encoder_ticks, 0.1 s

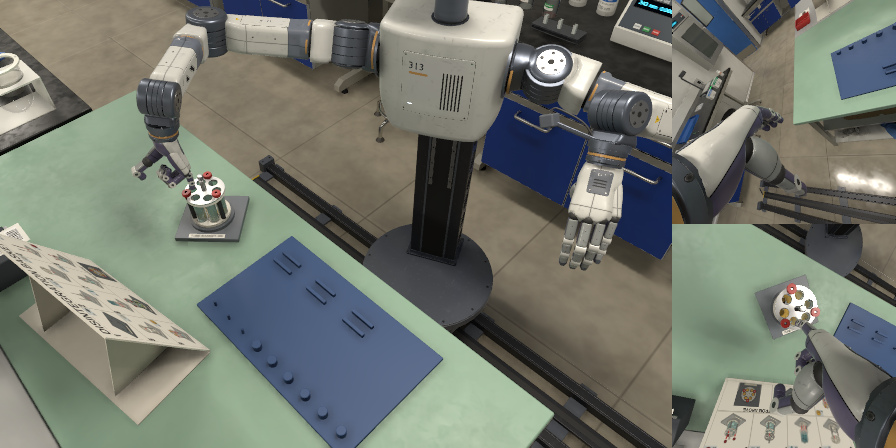R joints 113 74 -106 93 87 -90 -121, 531 -523 199, 56 -48 -67, -51 43 -74, 60, tips 15 17 107, 27 143 97, 5 41 64, -10 38 59, -21 38 54. L joints 61 78 -33 129 76 -91 44, 448 330 258, 0 0 -100, -100 0 0, 96, tips 15 12 123, 21 -105 124, 4 -107 125, -13 -106 122, -28 -105 102. Torso joints 631. Base. Camera 1176 218 1008, -61 -29 -74, -37 93 -6
3338,2886,840,3108,3040,1019,668,60,15,17,107,27,143,97,5,41,64,-10,38,59,-21,38,54,2746,2933,1676,3513,2918,1013,2553,96,15,12,123,21,-105,124,4,-107,125,-13,-106,122,-28,-105,102,631,0,0,2048

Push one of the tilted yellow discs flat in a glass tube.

3323,2892,837,3116,3031,1037,673,60,15,16,107,26,143,98,5,41,64,-10,38,59,-21,38,54,2746,2933,1676,3513,2918,1013,2553,96,15,12,123,21,-105,124,4,-107,125,-13,-106,121,-28,-105,102,631,0,0,2048
